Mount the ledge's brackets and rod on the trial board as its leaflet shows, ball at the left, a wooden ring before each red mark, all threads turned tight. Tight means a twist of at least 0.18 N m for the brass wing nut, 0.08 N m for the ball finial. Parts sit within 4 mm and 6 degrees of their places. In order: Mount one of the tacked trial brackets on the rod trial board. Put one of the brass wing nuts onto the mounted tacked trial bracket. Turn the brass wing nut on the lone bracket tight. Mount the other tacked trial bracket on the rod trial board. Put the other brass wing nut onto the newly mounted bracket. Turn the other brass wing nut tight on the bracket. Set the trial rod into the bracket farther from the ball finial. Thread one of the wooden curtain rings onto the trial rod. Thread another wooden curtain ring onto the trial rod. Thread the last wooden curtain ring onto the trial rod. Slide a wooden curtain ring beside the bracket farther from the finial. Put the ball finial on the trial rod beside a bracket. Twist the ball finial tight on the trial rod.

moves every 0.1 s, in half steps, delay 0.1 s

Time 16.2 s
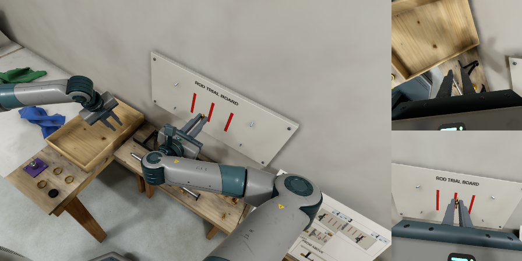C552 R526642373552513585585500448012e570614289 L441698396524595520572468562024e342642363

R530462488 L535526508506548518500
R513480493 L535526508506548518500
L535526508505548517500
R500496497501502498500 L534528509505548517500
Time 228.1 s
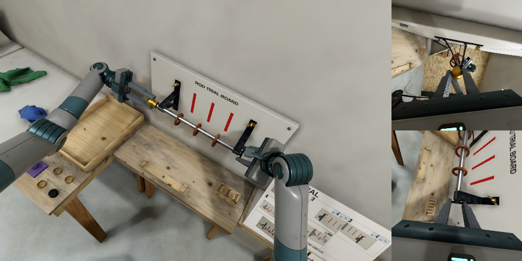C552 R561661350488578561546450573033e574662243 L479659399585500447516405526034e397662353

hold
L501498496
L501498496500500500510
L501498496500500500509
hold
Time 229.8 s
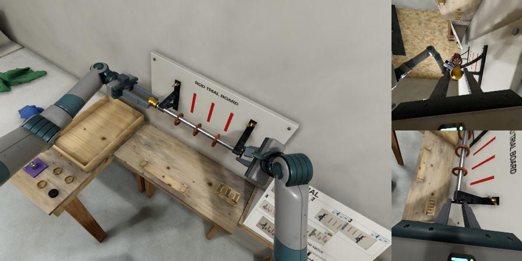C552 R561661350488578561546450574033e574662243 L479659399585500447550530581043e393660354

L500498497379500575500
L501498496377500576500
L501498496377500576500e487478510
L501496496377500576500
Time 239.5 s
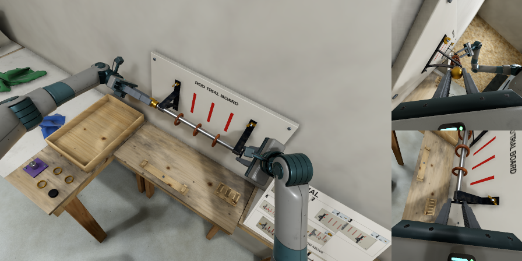C552 R561661350488578561546450574033e574662243 L479659399585500447460435436034e381645360

L501498496617500427500
L501496496621500425500
L501496496623500424500
L501496496623500424500e519520492
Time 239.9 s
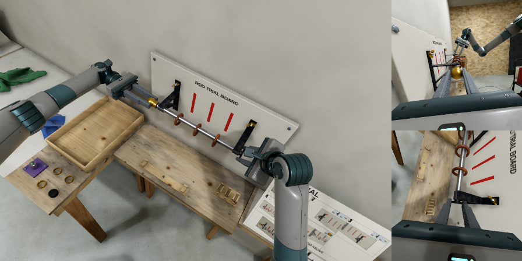C552 R561661350488578561546450574033e574662243 L479659399585501447447504415034e382649359

L501496496623500424500
L501496496623500424500
L501496496623500424500
L501496496623500424500e525516494
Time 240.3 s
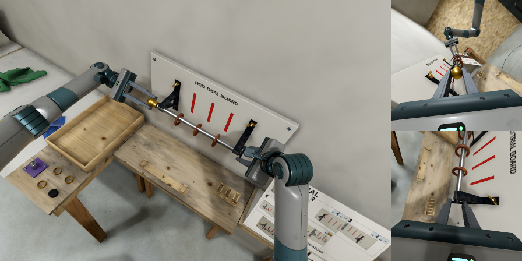C552 R561661350488578561546450574033e574662243 L479659399585501447465575444034e384652357

L501496496623500424500
L501496496623500424500
L501496496623500424500
L501498496623502424500
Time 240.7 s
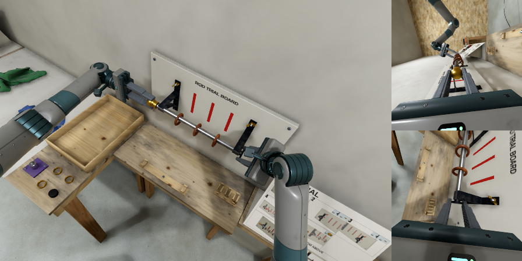C552 R561661350488578561546450574033e574662243 L479659399585500448504600507034e387656356

L501496496623502424500e527508498
L501498496623502424500
L501496496623500424500
L501496496621500425500
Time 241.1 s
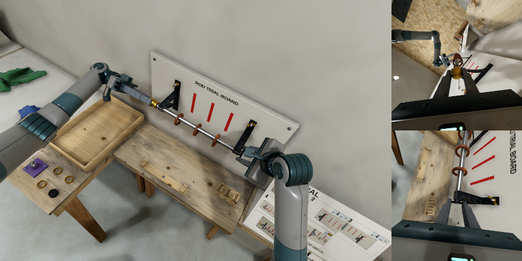C552 R561661350488578561546450573033e574662243 L479659399585500448541563566034e390658354

L501496496623500424500
L501496496623502424500
L501498496623502424500e526502500
L501498496625500424500
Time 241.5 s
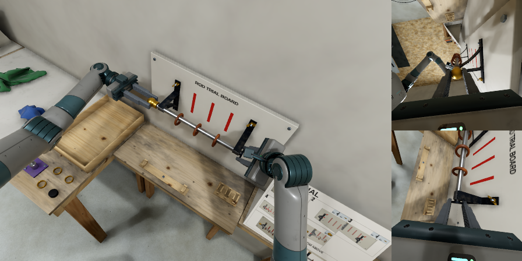C552 R561661350488578562545449573033e574662242 L479659399585499447552489584035e394660353

L501498496625500424500
L501496496627500422500
L501498496620500427500
L501498496587500446500
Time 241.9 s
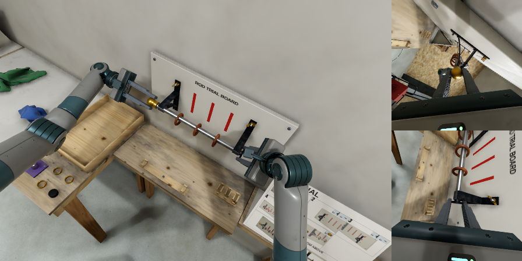C552 R561661350488578562545449573033e574663242 L479659399585500447533421552035e397662353

L501498496551500469500
hold
hold
hold
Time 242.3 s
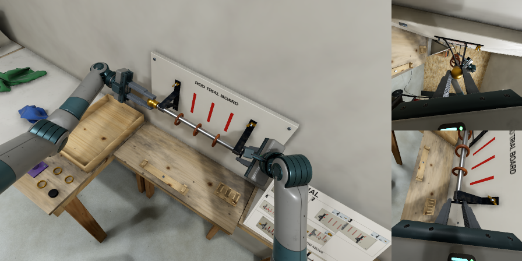C552 R561661350488578562545449573033e574663242 L479659399585500447517405527034e398662352

hold
L501496496503500497512
hold
hold
hold
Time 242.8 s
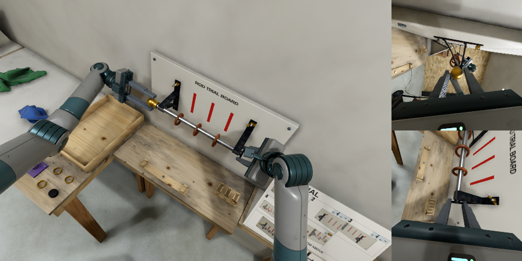C552 R561661350488578561546450573033e574662243 L479659399585500447516405526046e399662352

L501498496
hold
L496498499
L489498504
L476496511
R501500496 L461496517
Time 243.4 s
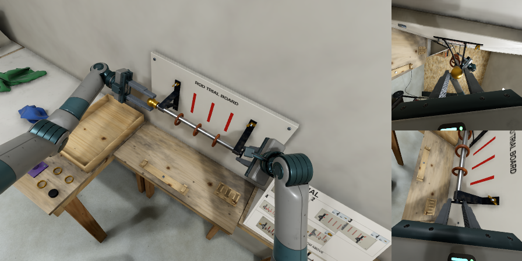C552 R561661350488578561546450573033e574662243 L479659399585499447515405526046e399662352

R504500495 L445496515
L432498499
R505500494 L426498477e440514482
L426498448e424536460
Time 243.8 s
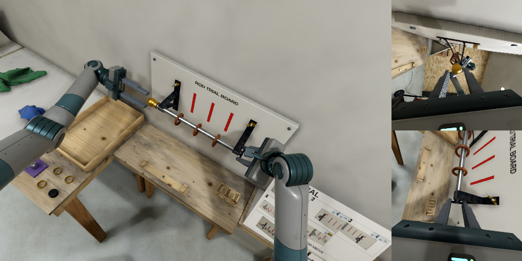C552 R562661350488578561546450574033e574662243 L471659402585499447515405526046e395660354

R504500495500500500517 L435496437
L449496442
L467496458500500500500
hold
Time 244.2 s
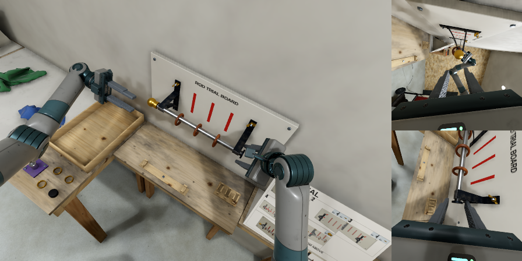C552 R562662349488578561546450574050e574662242 L460659394585500447516405525046e383667347

R502496494
R506492489
R515486478
R522478466
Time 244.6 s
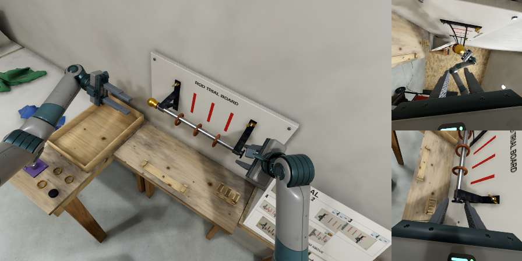C552 R562661349488578561546450574050e574662242 L458659392585500447516405525046e380668344

R523470452
R516464436
R504464424
R489464417e537484448
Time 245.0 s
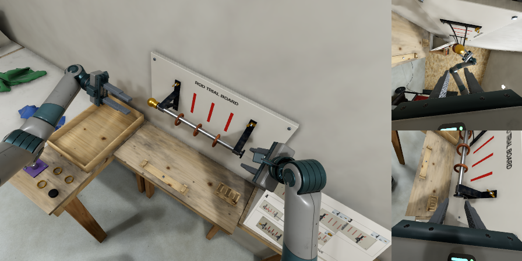C552 R565658343488578561546450573050e578661238 L458659392585500447516405525046e380668344

R482470424e541478446
R482478437
R484486456 L501498496
R492492475
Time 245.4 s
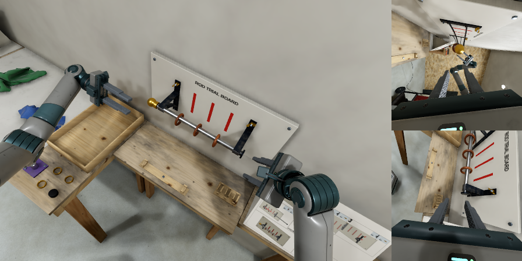C552 R563652331488578561546449573050e583659230 L458659391585500447516405525046e380668345

hold
hold
hold
hold
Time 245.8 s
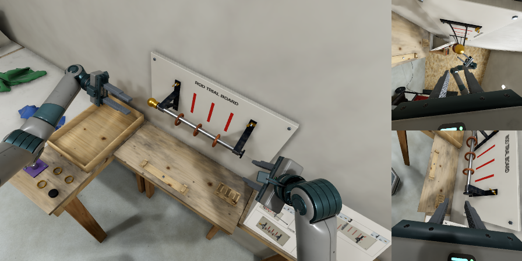C552 R562652328488578561546450573050e584658228 L458659391585500447516405525046e380668344

hold
hold
R501498496 L499496494
hold
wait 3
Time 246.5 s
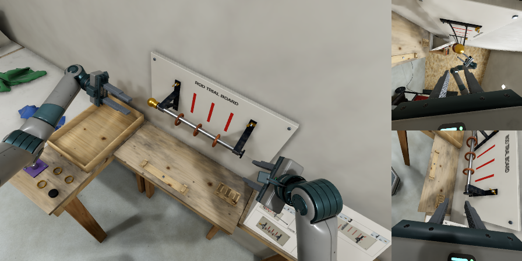C552 R563652328488578561546450574050e584658228 L458659391585500447516405525046e380668344

L500498497
hold
hold
hold
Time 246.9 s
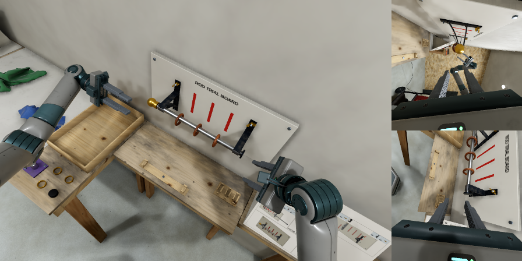C552 R563652328488578561546450574050e584658228 L458659391585500447516405525046e380668344

hold
hold
hold
hold
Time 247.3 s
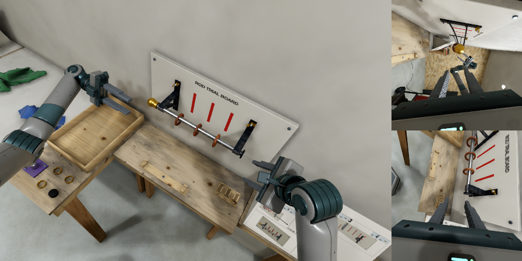C552 R563652328488578561546450574050e584658228 L458659391585500447516405525046e380668344

done
